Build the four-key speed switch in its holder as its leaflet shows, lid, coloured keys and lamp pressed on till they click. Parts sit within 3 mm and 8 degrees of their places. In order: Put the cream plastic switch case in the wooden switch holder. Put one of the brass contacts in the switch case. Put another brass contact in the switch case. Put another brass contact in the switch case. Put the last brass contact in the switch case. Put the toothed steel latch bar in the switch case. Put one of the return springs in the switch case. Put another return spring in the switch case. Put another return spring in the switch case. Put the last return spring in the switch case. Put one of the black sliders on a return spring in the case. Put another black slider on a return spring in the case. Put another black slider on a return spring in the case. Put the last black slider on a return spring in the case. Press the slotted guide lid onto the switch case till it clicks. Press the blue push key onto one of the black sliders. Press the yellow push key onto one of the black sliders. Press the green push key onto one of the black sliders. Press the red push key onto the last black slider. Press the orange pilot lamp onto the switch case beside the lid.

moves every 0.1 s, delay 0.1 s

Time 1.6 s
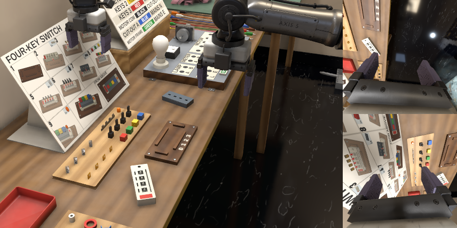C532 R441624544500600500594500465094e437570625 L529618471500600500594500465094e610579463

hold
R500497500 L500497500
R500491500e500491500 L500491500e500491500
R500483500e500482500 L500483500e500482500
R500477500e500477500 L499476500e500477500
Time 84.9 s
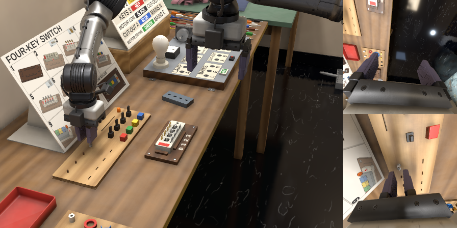C532 R442670494500600500594500465018e451597571 L522598452500600500594500465094e603559444

R500510500
R501509500
R500507500
R500504500
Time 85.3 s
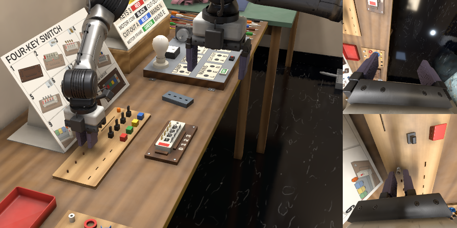C532 R442674494500600500594500465018e452598570 L522598452500600500594500465094e603559444

hold
hold
R500500500500500500482
hold
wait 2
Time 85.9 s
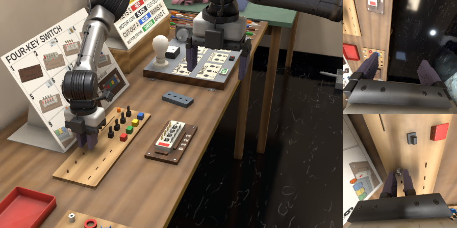C532 R442674494500600500594500465013e453598570 L522598452500600500594500465094e603559444

hold
hold
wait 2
R500497500
R500493500
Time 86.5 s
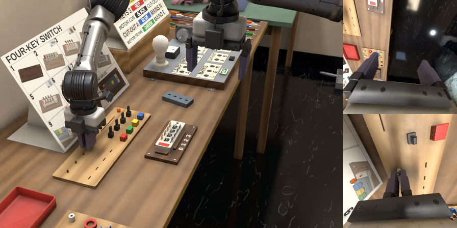C532 R442674494500600500594500465008e452598570 L522598452500600500594500465094e603559444

R500487500
R501482500
R505481500
R510482500
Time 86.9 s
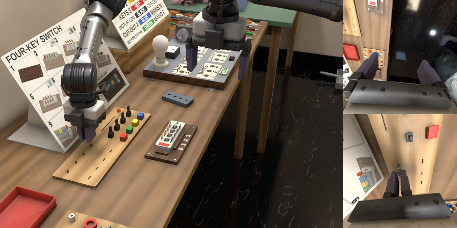C532 R443667494500600500594500465008e450596572 L522598452500600500594500465094e603559444

R519486500
R528491499
R538496500
R544499500
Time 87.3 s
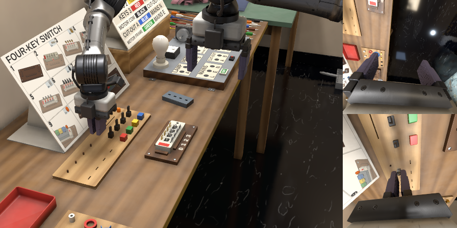C532 R452663494500600500594500465008e451597574 L522598452500600500594500465094e603559444

R545500500
R545500500
R544500500
R544501500
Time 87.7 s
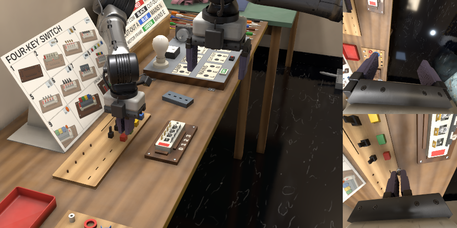C532 R474662494500600500594500465008e458603574 L522598452500600500594500465094e603559444

R542501500
R539502500e515510494
R531505500
R523506499
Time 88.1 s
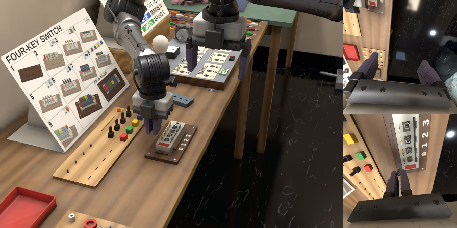C532 R489663494500600500594500465008e464607572 L522598452500600500594500465094e603559444

R515507500
R509507500
R504506501
R502504500
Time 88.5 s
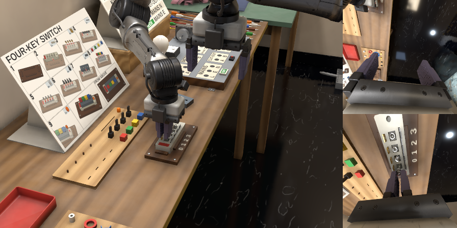C532 R495666494500600500594500465008e468609571 L522598452500600500594500465094e603559444

hold
R500501500
hold
hold
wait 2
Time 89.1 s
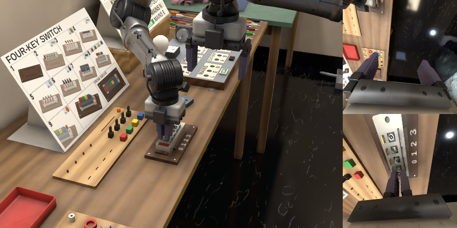C532 R495667494500600500594500465008e468610571 L522598452500600500594500465094e603559444

R500501500
R500502500
R500503500
R500503500
R500504500
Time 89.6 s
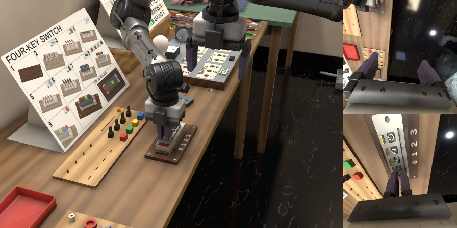C532 R495668494500600500594500465008e468610571 L522598452500600500594500465094e603559444

R500504500
hold
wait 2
R500500500500500500510
R500500500500500500507
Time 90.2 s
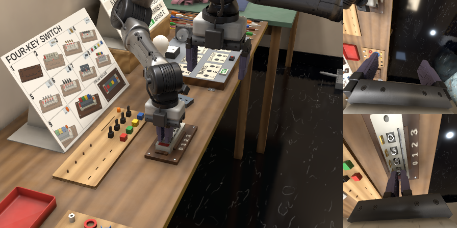C532 R495669494500600500594500465008e469610571 L522598452500600500594500465094e603559444

hold
hold
R500498500
R499495500
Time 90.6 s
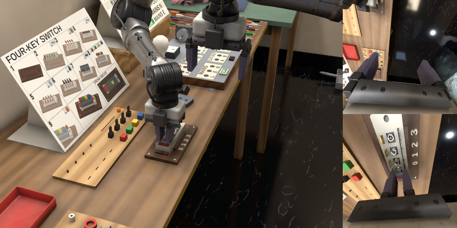C532 R495669494500600500594500465015e469610571 L522598452500600500594500465094e603559444

R495491501
R487488503
R477489507
R468492510
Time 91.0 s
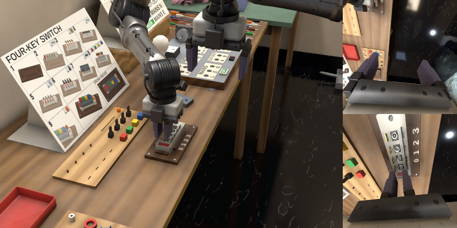C532 R492666495500600500594500465015e467609572 L522598452500600500594500465094e603559444

R463495511
R461497510
R461498510
R462498510
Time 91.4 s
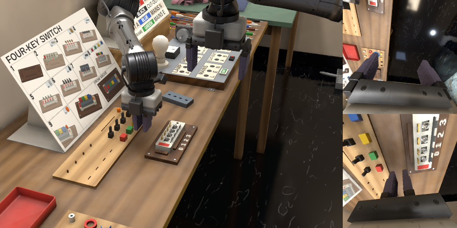C532 R477663499500600500594500465015e458603578 L522598452500600500594500465094e603559444

R464498511
R467498509
R472500508
R478502506
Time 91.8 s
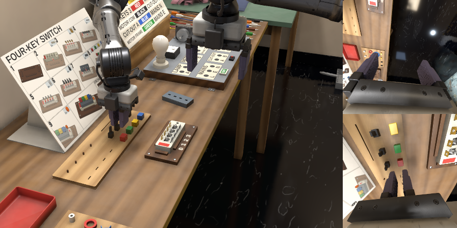C532 R462662504500600500594500465015e451597582 L522598452500600500594500465094e603559444

R485503504
R492503502
R497502501
hold
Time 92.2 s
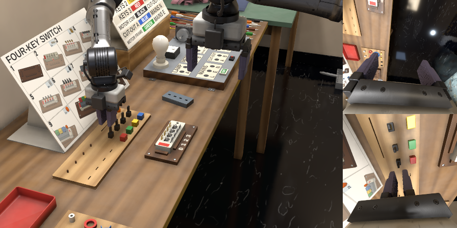C532 R455663506500600500594500465015e449594584 L522598452500600500594500465094e603559444

R500501500
hold
hold
hold
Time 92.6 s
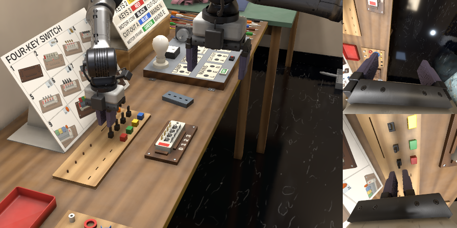C532 R455664506500600500594500465015e449594584 L522598452500600500594500465094e603559444

R500502500
R500505500
R500509500
R500511500
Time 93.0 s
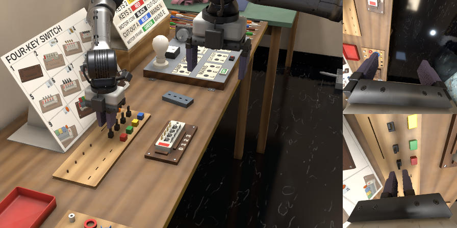C532 R455665506500600500594500465015e450595584 L522598452500600500594500465094e603559444

R501511500
R500510500
R500509500
R500508500
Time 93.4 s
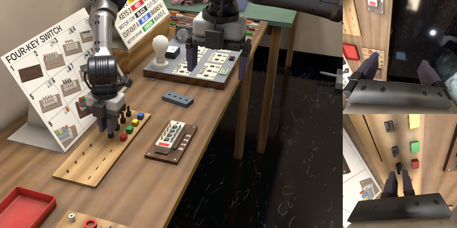C532 R455670506500600500594500465015e452597583 L522598452500600500594500465094e603559444

R500506500
R500504500
hold
hold
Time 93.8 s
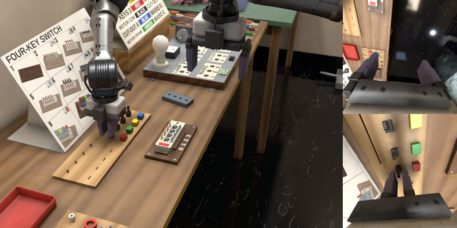C532 R455672506500600500594500465015e452597582 L522598452500600500594500465094e603559444

R500500500500500500485
hold
hold
hold
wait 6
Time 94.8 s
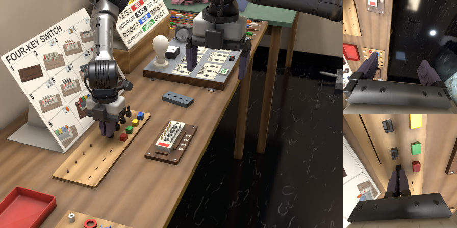C532 R455672506500600500594500465005e452597582 L522598452500600500594500465094e603559444

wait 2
R500497500
R500493500
R500487500
R501482500
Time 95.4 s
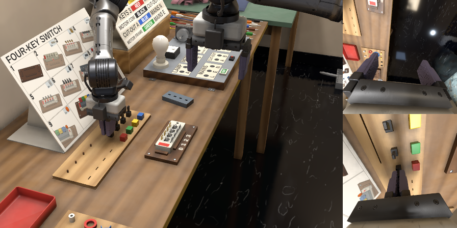C532 R455670506500600500594500465004e451596583 L522598452500600500594500465094e603559444

R505481501
R511482501
R520486502
R529491502
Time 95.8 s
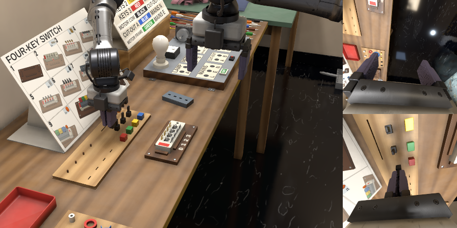C532 R458662506500600500594500465004e450595585 L522598452500600500594500465094e603559444

R538496503
R543498504
R545500504
R544500504
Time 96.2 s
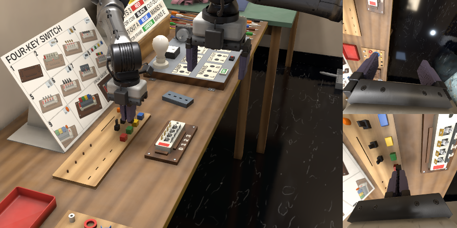C532 R472660507500600500594500465004e454598585 L522598452500600500594500465094e603559444

R543501504
R540501504
R535503503
R528505503
